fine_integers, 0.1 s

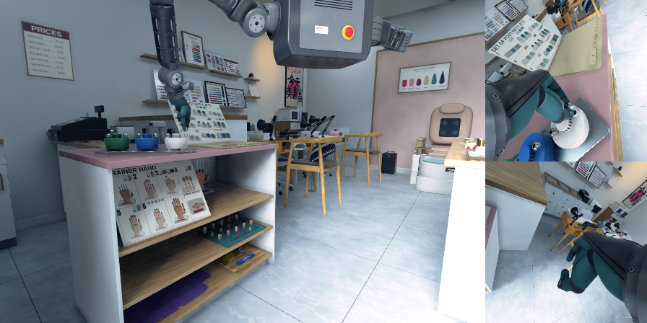R 544 -333 1260, 1 0 -100, 100 -1 1, 11, tips 17 29 107, 17 65 108, 7 44 74, -10 40 66. L 221 501 904, 0 1 -100, -93 36 0, 5, tips 16 -32 124, 16 -61 125, 7 -45 63, -10 -43 56. Base. Camera -900 531 916, 96 -25 -15, -25 -97 0
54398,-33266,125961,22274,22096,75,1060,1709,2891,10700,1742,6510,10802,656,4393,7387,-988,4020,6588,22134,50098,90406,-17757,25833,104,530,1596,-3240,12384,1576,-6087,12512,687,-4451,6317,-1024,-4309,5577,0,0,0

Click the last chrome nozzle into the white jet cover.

54397,-33260,125954,22271,22095,73,1076,1724,2835,10680,1788,6485,10825,654,4352,7346,-991,4032,6532,22071,50102,89921,-17760,25825,165,0,1726,-4312,12083,1763,-5034,12151,684,-4457,6315,-1023,-4313,5570,2,1,2
